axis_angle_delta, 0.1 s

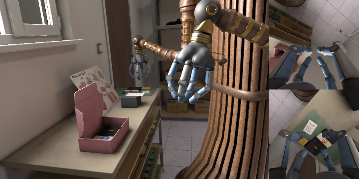R 308 -589 136, 1 1 -100, 88 -47 0, 82, tips 0 -51 179, 51 0 179, 0 51 179, -51 0 179. L 418 354 241, 31 1 -95, -67 71 -22, 36, tips 0 28 179, 28 0 179, 0 -28 178, -28 0 179. Base. Camera 735 966 454, -22 -94 -25, -96 25 -8

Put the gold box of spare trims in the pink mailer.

right position: -2.0 -4.1 -2.5; rotation: -0.69 0.32 -0.64 1.2; thumb: 0.0 0.0 0.0; index: 0.0 0.0 0.0; middle: 0.0 0.0 0.0; ring: 0.0 0.0 0.0
left position: 0.0 0.0 0.0; gripper: 3.6; thumb: 0.0 0.0 0.0; index: 0.0 0.0 -0.1; middle: 0.0 0.0 0.0; ring: 0.0 0.0 0.0
